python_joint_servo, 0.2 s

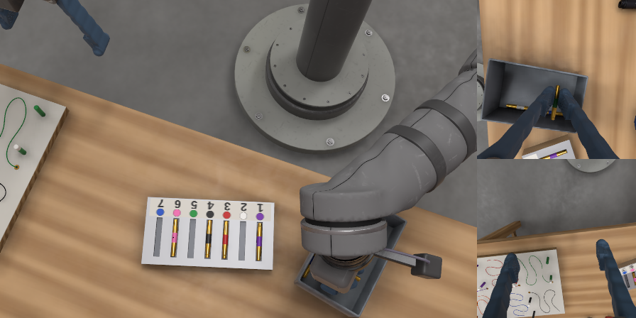R joints 71 52 -61 93 126 -131 80, 557 -341 974, 0 0 -100, -8 100 0, 124. L joints 68 4 -52 43 78 -126 -27, 703 166 871, 5 26 -96, 99 -13 2, 6. Camera 817 35 1618, -27 -10 -96, -37 93 1
right.servo_j([1.234, 0.904, -1.063, 1.627, 2.205, -2.287, 1.396])
right.gripper.move(0.124)
left.servo_j([1.188, 0.070, -0.900, 0.752, 1.356, -2.191, -0.464])
left.gripper.move(0.006)

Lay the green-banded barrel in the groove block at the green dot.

left.servo_j([1.189, 0.054, -0.915, 0.839, 1.349, -2.190, -0.585])
left.gripper.move(0.008)
